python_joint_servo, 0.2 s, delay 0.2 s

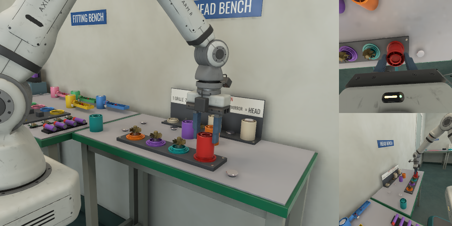R joints 28 26 113 0 42 -28, 480 -226 77, -1 0 -100, 0 -100 0, 48. Torso joints 418. Camera -137 -569 315, 77 59 -24, 61 -79 2
arm.servo_j([0.492, 0.446, 1.974, -0.007, 0.732, -0.490])
arm.gripper.move(0.048)
torso.move(0.418)

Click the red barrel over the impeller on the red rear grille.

arm.servo_j([0.492, 0.478, 1.981, -0.007, 0.693, -0.490])
arm.gripper.move(0.038)
